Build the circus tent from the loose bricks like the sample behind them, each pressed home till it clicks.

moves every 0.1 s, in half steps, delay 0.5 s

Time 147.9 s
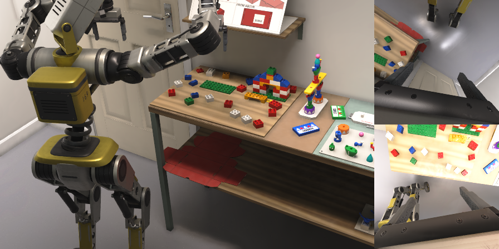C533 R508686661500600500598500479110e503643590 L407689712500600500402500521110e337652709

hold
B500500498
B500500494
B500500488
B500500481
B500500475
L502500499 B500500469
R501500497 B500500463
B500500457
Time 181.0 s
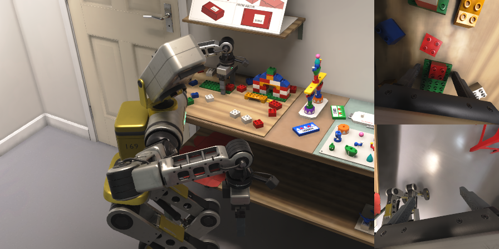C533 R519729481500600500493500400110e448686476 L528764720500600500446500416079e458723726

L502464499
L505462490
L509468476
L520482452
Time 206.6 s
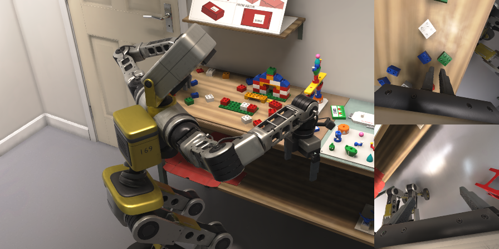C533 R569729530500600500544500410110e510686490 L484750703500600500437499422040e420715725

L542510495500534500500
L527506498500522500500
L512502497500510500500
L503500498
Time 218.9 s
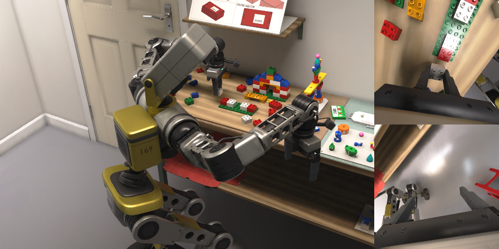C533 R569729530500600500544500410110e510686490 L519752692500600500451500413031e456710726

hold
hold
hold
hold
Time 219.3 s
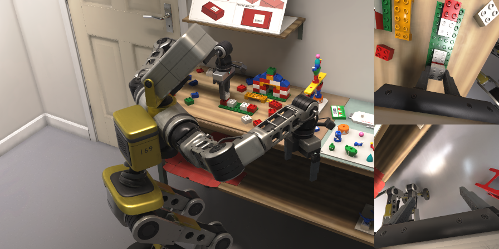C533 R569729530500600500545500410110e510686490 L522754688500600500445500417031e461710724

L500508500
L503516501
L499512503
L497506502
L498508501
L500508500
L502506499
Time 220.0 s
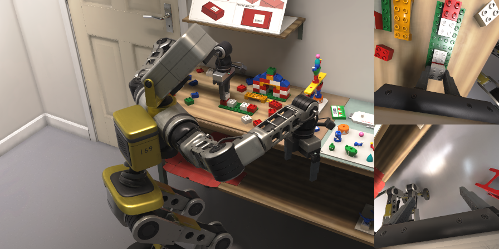C533 R569729530500600500544500410110e510686490 L523755688500600500445500416031e461711725

L502504499499500503510
hold
L500502500
hold
L500494500
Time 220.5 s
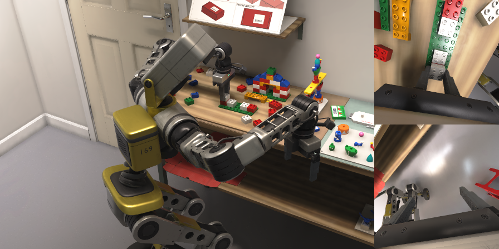C533 R569729530500600500544500410110e510686490 L522756688501600500445500416031e461711725

L500474500
L500456500
L500466500
hold
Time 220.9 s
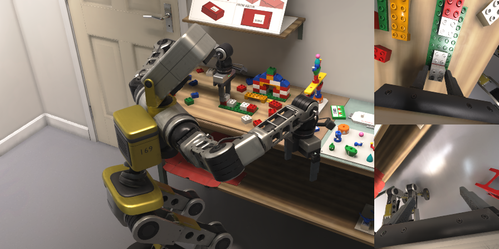C533 R569729530500600500545500410110e510686490 L522756688499600500445499416041e461711725

hold
L500500500500500500460
hold
hold
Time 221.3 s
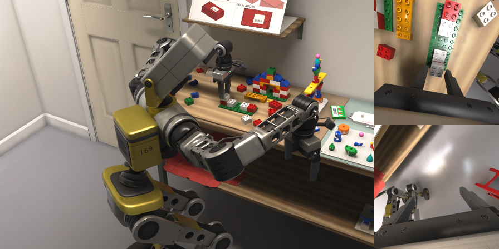C533 R569729530500600500544500410110e510686490 L522750688500600500445500416041e461709724

hold
L500502500
L500512500
L500524500e498504501
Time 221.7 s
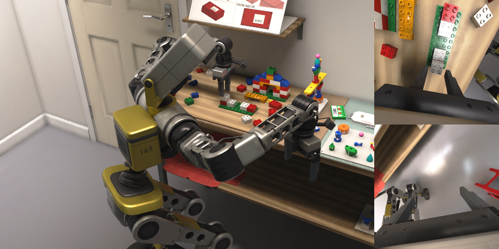C533 R569729530500600500544500410110e510686490 L522749688500600500445500416003e461709724

L500526500e498504501
L500526500e497508502
L500526500e498508501
L500522500
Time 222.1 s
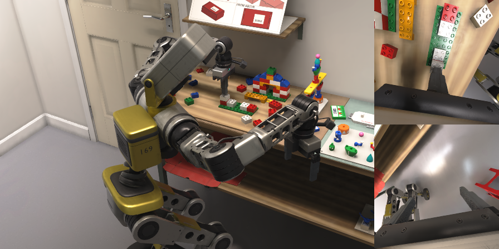C533 R569729530500600500544500410110e510686490 L522750688500600500445500416000e461709724

L500508500
L500492500
L500488500
hold
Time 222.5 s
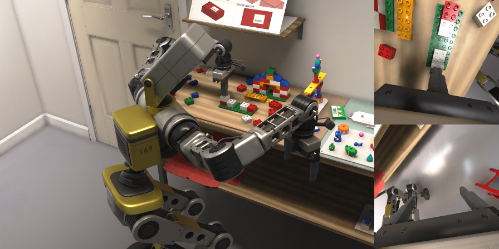C533 R569729530500600500545500410110e510686490 L522752688501600500445500416000e461709724

hold
hold
L482502509500492500540
L459504521500486500540
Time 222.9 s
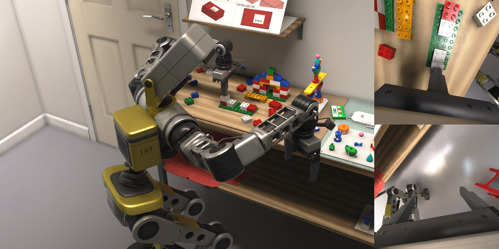C533 R569729530500600500544500410110e510686490 L522751688499600500445499416000e461708724

L434504534500478500532
L418506542500472500500
L411508546500470500500
L406508546500470500500
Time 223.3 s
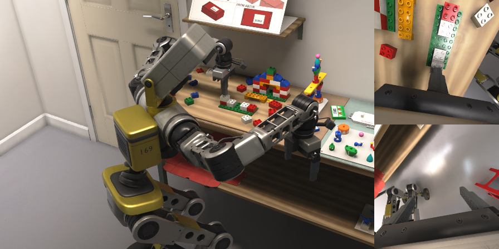C533 R569729530500600500544500410110e510686490 L522750688500600500446500416000e460708725

L405508547500470500500
L407508548501468502500
L407508548501468502500
L407508548500470500500
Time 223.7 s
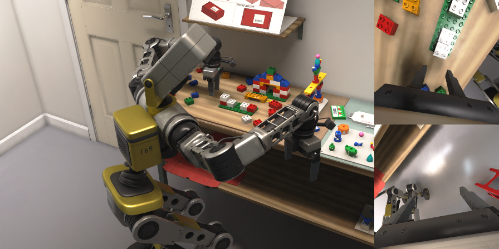C533 R569729530500600500545500410110e510686490 L504752698500600500465500407047e440712728

L411508546500470500500
L419508541499472503500
L439506531499480503500e445518464
L459504521500488500500e465518474
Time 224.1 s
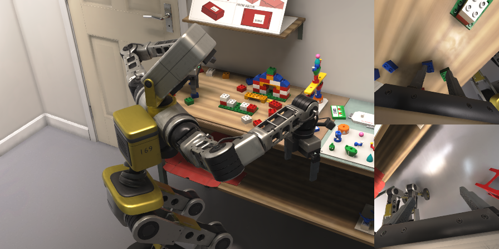C533 R569729530500600500544500410110e510686490 L483754708500600500488500401047e415717723

L480502510501494502500
L495500503
hold
hold
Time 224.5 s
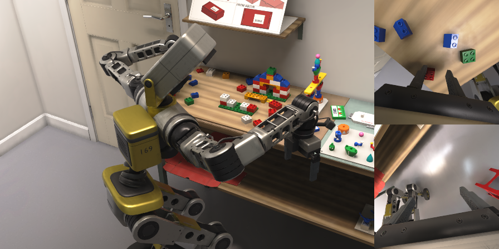C533 R569729530500600500545500410110e510686490 L467755716500600500506499400047e397721714

hold
L501516502
L501532502500498500500
L500534500
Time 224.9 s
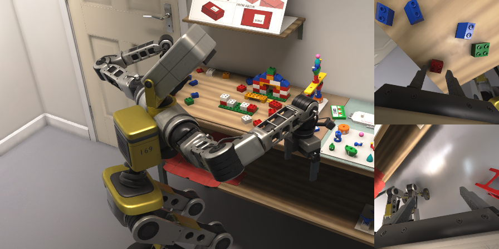C533 R569729530500600500544500410110e510686490 L463755718500600500510500401047e395722712

L500528500
L500516500
L500506500
hold
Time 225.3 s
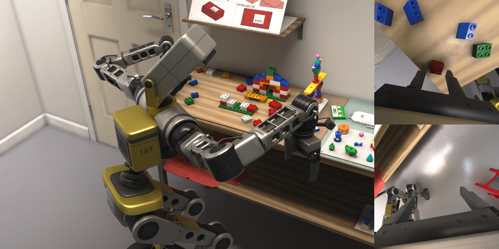C533 R569729530500600500544500410110e510686490 L464760718499600500511500401047e394722712

hold
L500500500499500498460
L500500500499500498460
L500500500500500500460
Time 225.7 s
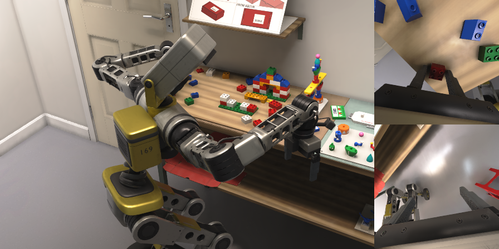C533 R569729530500600500544500410110e510686490 L464763718500600500511500401047e394722711

L501500502500500500490
L502498499500500500490
L509484495500502500490
L520468490500506500500
L546466476500514500500
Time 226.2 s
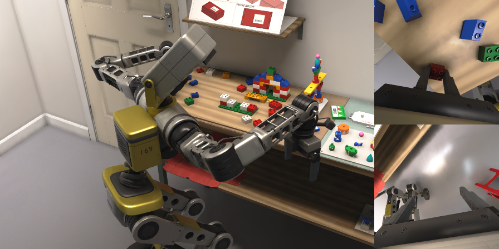C533 R569729530500600500544500410110e510686490 L464763718500600499511499401031e393722711

L570472461500520500500
L583478456500524500500
L587484454500526500500
L588486453500526500500e604472535
